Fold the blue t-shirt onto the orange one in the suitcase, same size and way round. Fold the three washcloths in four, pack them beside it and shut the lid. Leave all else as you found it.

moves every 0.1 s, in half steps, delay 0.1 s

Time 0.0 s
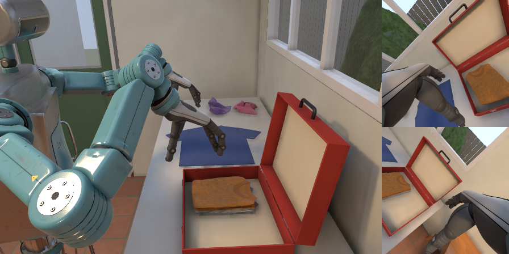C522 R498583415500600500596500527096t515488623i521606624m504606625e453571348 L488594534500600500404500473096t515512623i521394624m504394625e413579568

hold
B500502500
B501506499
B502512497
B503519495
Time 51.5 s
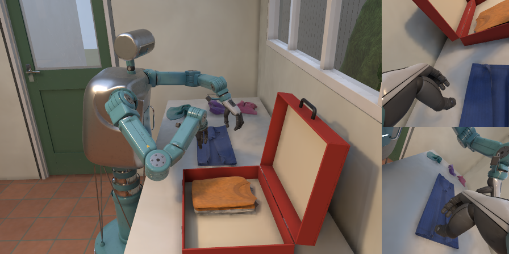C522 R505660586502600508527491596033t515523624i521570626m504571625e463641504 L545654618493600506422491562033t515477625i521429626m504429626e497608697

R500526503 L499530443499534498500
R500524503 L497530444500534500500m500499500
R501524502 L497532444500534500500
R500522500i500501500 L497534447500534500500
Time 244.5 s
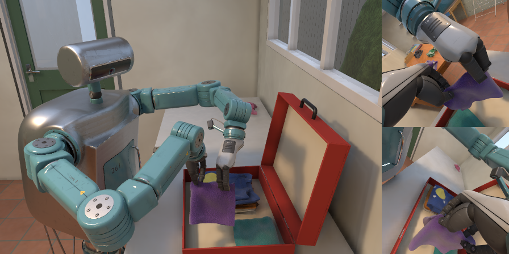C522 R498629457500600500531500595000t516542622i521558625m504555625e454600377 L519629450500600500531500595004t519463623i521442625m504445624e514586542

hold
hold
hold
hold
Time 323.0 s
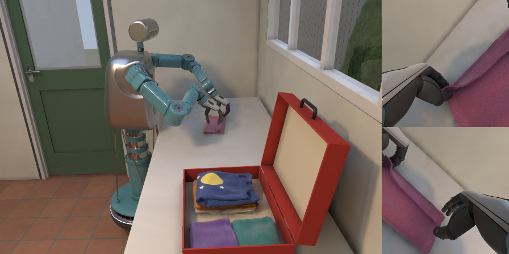C522 R525670682500600500599500488042t516518624i521575625m504575625e475633617 L544680737500600500403500524000t516459623i521444624m504447624e489604802

Lt502483493
hold
Li498513495
Lt502482493
hold
Li499514495m500506498
hold
Lt503482492i500515494
L500494500t503481492e502490499
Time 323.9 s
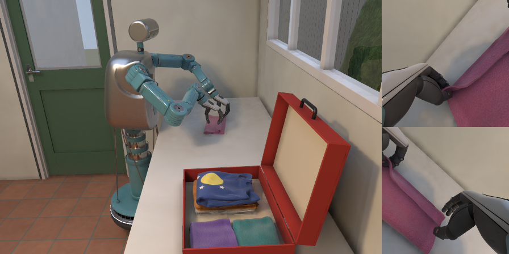C522 R525670682500600500599500488042t516518624i521575625m504575625e475633617 L544680737500600500403500524000t515459623i521445625m504447624e489604802

L500488500500498500500m500506498e502486499
L499484498500496500500m500506497
L497484500500494500500t502480492
L497480497i497515494m501506497
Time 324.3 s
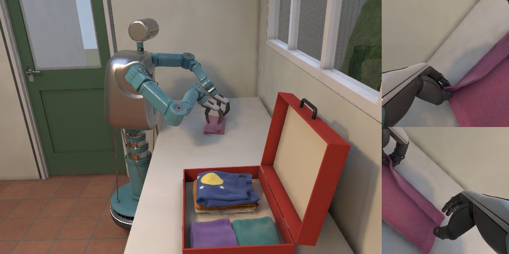C522 R525670682500600500599500488042t516518624i521575625m504575625e475633617 L544678737500600500402500521000t516459623i523445625m504448624e489601802

L497478497500496500500
L496476498500496500500
L494478500500496500500t503480491
L494478500500496500500
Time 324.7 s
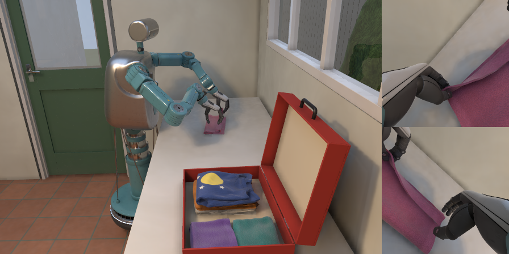C522 R525670682500600500599500488042t516518624i521575625m504575625e475633617 L543673736500600500402500519000t515459623i520445625m504448624e489600803

L494480500500496500500
L493480498
L493482498500498500500
L494484500500498500500
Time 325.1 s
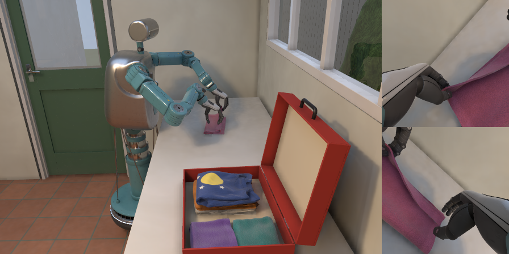C522 R525670682500600500599500488042t516518624i521575625m504575625e475633617 L542669736500600500401500517000t515459623i520445625m504448624e489597804

L494486500500498500500
hold
hold
hold
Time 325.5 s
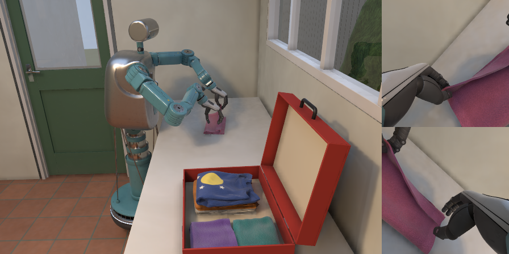C522 R525670682500600500599500488042t516518624i521575625m504575625e475633617 L541667736500600500401500516000t515459623i520445625m504448624e489596804

hold
R504500505500496500500t499499500i500501500m500501500 L500500500500502500500
R508500509500490500500t499497500i500503500m500503500 L500500500500504500500
R512500514500486500500 L500500500500508500500
R511500517500484500500i500503500 L500500500500508500500e500490503
R513502521500482500500t500497500i500503500m500503500 L500500500500510500500
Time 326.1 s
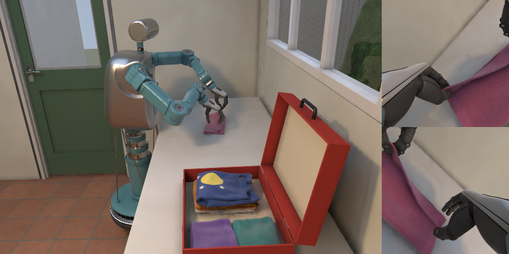C522 R527670683500600500600500494046t515516624i521577625m504578625e475632617 L541667736500600500402500519000t515459623i520445625m504448624e489596805

R512504524500482500500 L500498500500510500500
R513504528500480500500t500496500i500504500m500504500 L500500500500510500500
R515502530500480500500t500498500i500502500m500502500 L500500500500510500500
R514504532500480500500t500496500i500504500m500504500e515492514 L500500500500512500500i500516493
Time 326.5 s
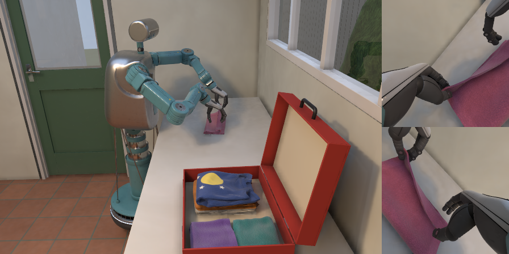C522 R530670689500600500600500510054t515512624i521581625m504581625e478632620 L541667736500600500404500527000t515459623i520445625m504448624e488595806

R513506534500480500500t500498500i500502500m500502500 L501500502500512500500
R513506536502478499500t500495500i500505500m500505500 L500500500500512500500
R513508539502478499500t500498500i500502500m500502500 L500500500500510500500
R514512544500480500500t500495500i500505500m500505500 L500500500500510500500
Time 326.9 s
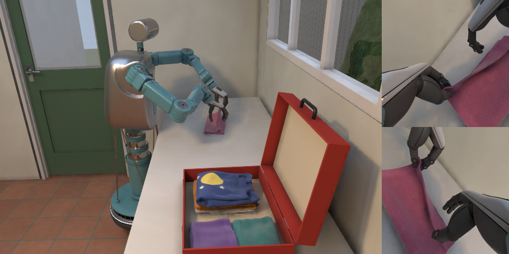C522 R533672696500600500597500525062t515509624i521585625m504585625e481631624 L541667736500600500406500535000t516459623i524445625m504448624e488594807

R511516546500482500500t500498500i500502500m500502500 L500500500500510500500
R510520539500484500500t500495500i500504500m500504500 L500500500500510500500
R509524529500486500500i500503500m500503500 L500500500500510500500
R509530516 L500500500500508500500
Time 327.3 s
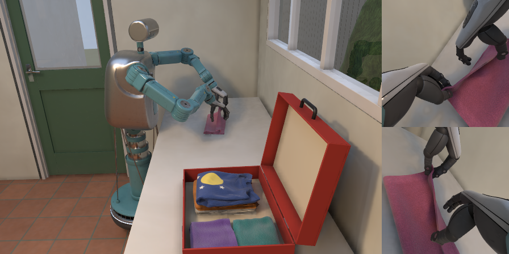C522 R535675705500600499593500537069t515505625i521589625m504589625e483632630 L541667736500600500409500542000t516459623i524445625m504448624e487594808

R506532508 L501500502500506500500
R504522502
hold
hold
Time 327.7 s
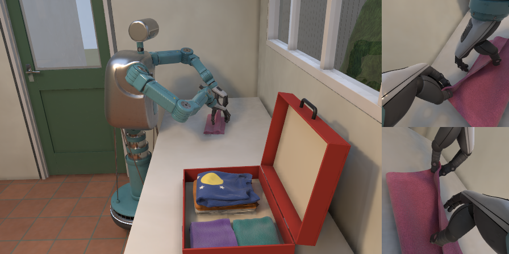C522 R536680707500600499592500539073t515503624i521591625m504591625e483634631 L541667736500600500411500545000t516459623i524445625m504448624e487594808

hold
hold
hold
R500500497
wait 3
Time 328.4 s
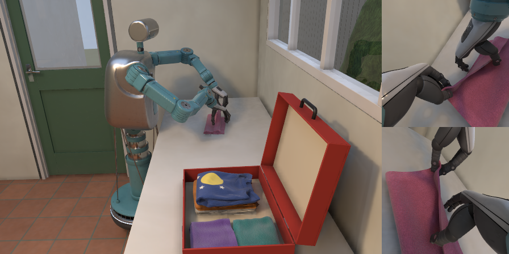C522 R536680707500600500592500539073t515503624i521591625m504591625e482634631 L541667736500600500411500545000t516459623i524445625m504448624e487594808

R512500495500502500500t500502500i500498500m500499500
R522500492500506500500t501507500i500495500m500497500 L500500500500498500500
R525500489500508500500t500504500i500496500m500496500 L500500500500496500500
R521500487502508499500t500506500i500496500 L500500500500494500500
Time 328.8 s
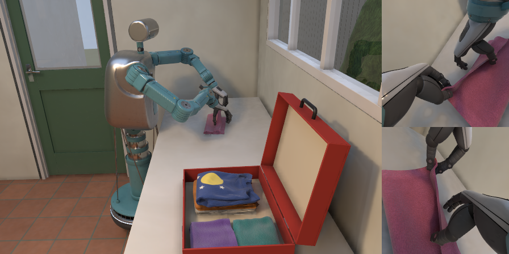C522 R540681705500600499593500536065t515507625i521587625m504588625e483634631 L541667736500600500410500544000t516459623i524445625m504448624e487594808

R514500485502510499500t500501500 L500500500500494500500
R507502484500510500500t500503500i500497500m500499500 L500500500500494500500
R500502482500512500500t501510500i500492500m500496500 L500502500500494500500
R499502480500512500500t500502500i500497500m500495500e498498488 L500502500500492500500
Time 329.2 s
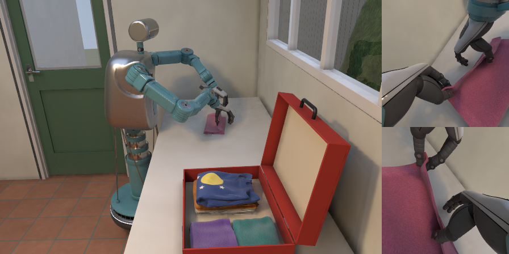C522 R542681702500600500596500529058t515512625i521582625m504586625e482634630 L541667736500600500408500540000t516459623i524445625m504448624e487594807

R497500479500512500500t500504500i500497500m500497500 L500502500500492500500
R497500479500512500500t499499500i500501500m500498500 L500500500500492500500
R496502477500514500500t500501500i500498500 L500500500500494500500
R495502475500514500500i500499500m500497500 L500502500500494500500
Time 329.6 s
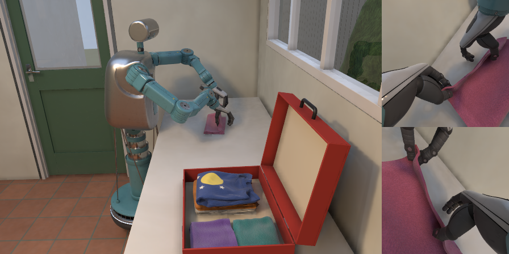C522 R541681697500600500598500520052t515514625i521580625m504582625e481634628 L541667736500600500406500534000t516459623i524445625m504448624e488595807

R495500475500514500500t500502500i500498500m500499500 L502502499500492500500
R495500475500514500500t500507499i500495499m500497499 L502502499500492500500
R495500475500512500500t500501500i500499500m500499500 L500500500500492500500
R494500474498512501500t500505499i500497500m500497500 L501500502500492500500
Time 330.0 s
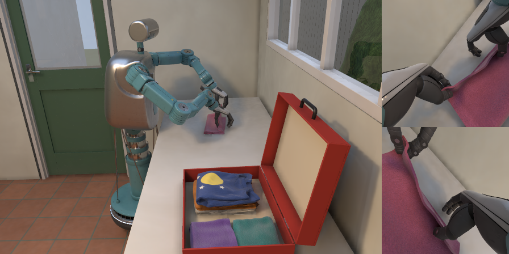C522 R540681692500600500599500511045t515518624i521576625m504580625e480635626 L541668736500600500405500530000t516459623i524445625m504448624e488596806

R495500475498512501500t500498500i500501500 L501500502500492500500
R495502475500514500500t500499500i500499500 L500502500500494500500
R496502477500512500500m500498500 L500500500500494500500
R496500477500512500500 L500500500500494500500
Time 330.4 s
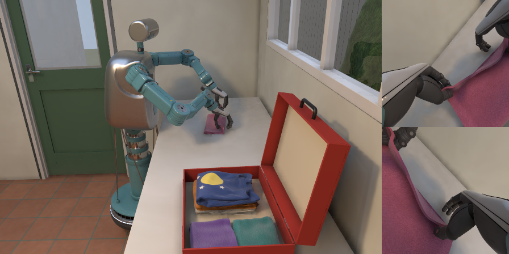C522 R539681687500600500600500501044t515518624i521576625m504577625e477635622 L542668736500600500403500524000t516459623i524445625m504448624e488596805

R496498480500510500500t500504500i500498500m500499500 L500500500500494500500e502494496
R496500480500510500500t500501500i500499500m500499500 L500502500500494500500
R496502480500508500500t500504500i500498500 L500500500500496500500
R495502485500506500500t500499500i500500501 L500502500500496500500
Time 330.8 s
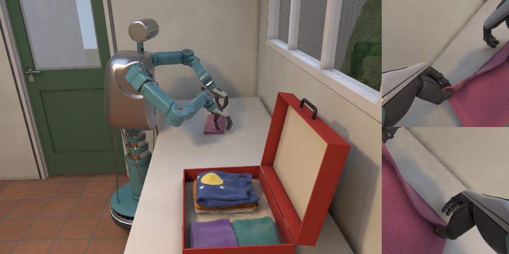C522 R538681682500600500600500493041t515520624i521575625m504576625e476635620 L542668736500600500402500520000t516459623i524445625m504448624e489596805

R496500493500504500500
Ri500501500
hold
hold
hold
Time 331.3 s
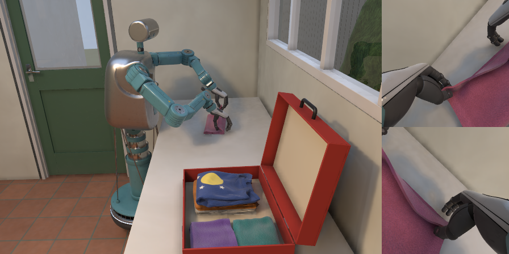C522 R538681681500600500600500492042t515519624i521575625m504576625e475635620 L542668736500600500402500519000t516459623i524445625m504448624e489596804

hold
R499500498t500501500i500499500
R496498498t500506500i500496500m500498500
R496498498t500502500i500498500
R496498498t500504500i500495500m500495500
R496498498t500504500i500495500
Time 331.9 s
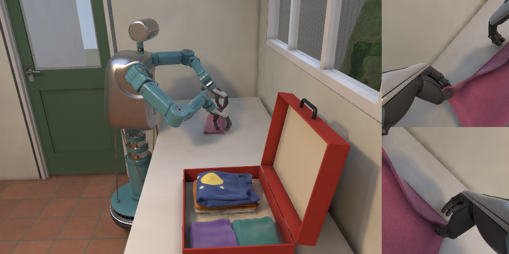C522 R537681681500600500600500492036t515522624i521573625m504574625e475635619 L542668736500600500402500519000t516459623i524445625m504448624e489596804

R496498498i500495500m500496500
R496498498t500504500i500495500m500496500
R496498498t500504500i500495500m500496500
R494498500t500504500i500495500m500496500
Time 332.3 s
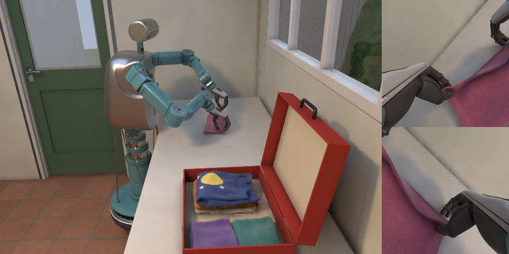C522 R536680680500600500600500492025t515527624i521565625m504568625e474635618 L542668736500600500402500519000t516459623i524445625m504448624e489596804

Rt500504500i500495500m500496500
R497498500t500504500i500496500m500496500
R496498498t500504500i500495500m500495500
R496498498t500504500i500496500m500495500
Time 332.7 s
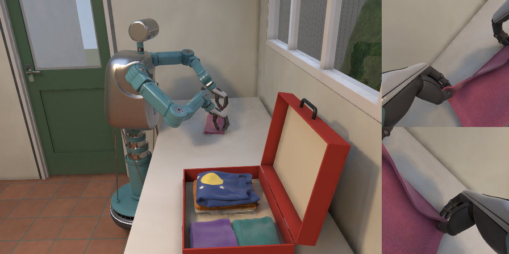C522 R535680680500600500600500492015t516532624i521560626m504563625e474635618 L542668736500600500402500519000t516459623i524445625m504448624e489596804

R494498500t500504500i500494500m500495500
R494498500t499504500i500494500m500495500
Rt499504500i500494500m500495500e502494496
R499500498t500504500i500494499m500495500
